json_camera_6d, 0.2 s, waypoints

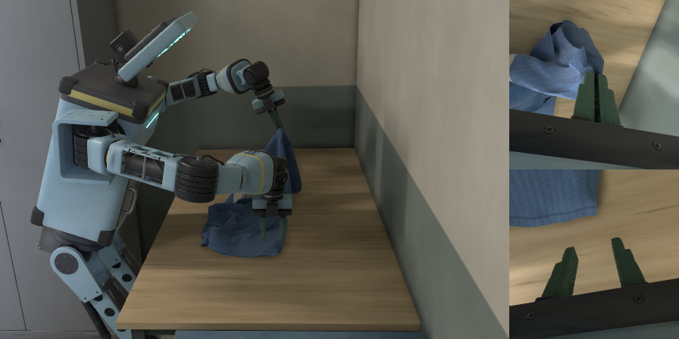R 54 192 1627, 3 94 34, 100 -1 -6, 41. L 91 -159 2011, 41 86 29, 91 -37 -19, 3. Base. Camera 831, -3 -94 -34
{"right": {"position": [0.054, 0.192, 1.627], "rotation": [0.058, -0.342, 0.938, 0.998, -0.006, -0.064], "gripper": 0.041}, "left": {"position": [0.091, -0.159, 2.011], "rotation": [0.052, -0.341, 0.939, 0.909, -0.372, -0.185], "gripper": 0.003}, "base": [0.000, 0.000, 0.000]}

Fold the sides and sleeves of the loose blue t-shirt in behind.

{"right": {"position": [0.055, 0.201, 1.647], "rotation": [0.058, -0.342, 0.938, 0.998, -0.008, -0.065], "gripper": 0.039}, "left": {"position": [0.091, -0.159, 2.010], "rotation": [0.052, -0.340, 0.939, 0.910, -0.372, -0.185], "gripper": 0.002}, "base": [0.000, 0.000, 0.000]}
